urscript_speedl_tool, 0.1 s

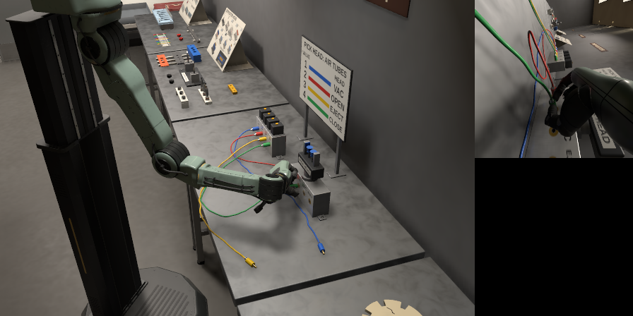R 168 932 1292, 63 68 37, -27 -26 93, 3, tips 24 40 128, 26 69 131, 8 54 76, -14 51 67. Base. Camera 1862, -2 53 85, 100 4 0

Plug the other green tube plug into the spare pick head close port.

speedl(in_tool([-0.001, 0.003, 0.010, 0.00, 0.00, 0.00]), a=5)
rq_move(255)
set_thumb([0.000, 0.000, 0.000])
set_index([0.000, 0.000, 0.000])
set_middle([0.000, 0.000, 0.000])
set_ring([0.000, 0.000, 0.000])
set_base([0.000, 0.000, 0.00])
